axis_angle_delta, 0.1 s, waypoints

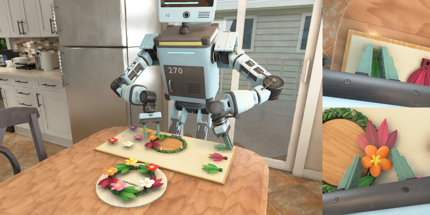R 501 -11 786, 37 30 -88, 62 -78 0, 52. L 389 359 761, -1 43 -90, 100 1 -1, 14. Base. Camera 1418 502 1264, -85 -43 -29, -45 89 -1

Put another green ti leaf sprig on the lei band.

right position: 0.0 -0.1 -1.5; rotation: -0.61 0.78 0.15 0.8; gripper: 4.2
left position: 0.1 0.0 0.0; rotation: -0.15 0.10 -0.98 0.7; gripper: 1.1
base: 0.0 0.0 0.1
